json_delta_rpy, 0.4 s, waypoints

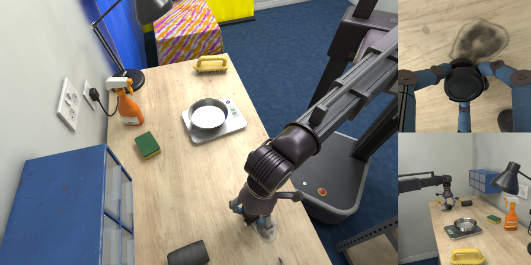R 736 -213 46, 3 0 -100, 100 -1 3, 44, tips 0 -28 145, 26 15 145, -27 15 146. Camera 958 -187 693, -47 -38 -80, -54 84 -8

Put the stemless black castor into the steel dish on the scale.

{"arm": {"position": {"x": 0.0, "y": 0.0, "z": 59.9}, "grip": 0.20, "thumb": {"thumb_x": 0.0, "thumb_y": 10.4, "thumb_z": -3.8}, "index": {"index_x": -17.4, "index_y": -8.9, "index_z": -7.3}, "middle": {"middle_x": 19.0, "middle_y": -10.0, "middle_z": -8.0}}}
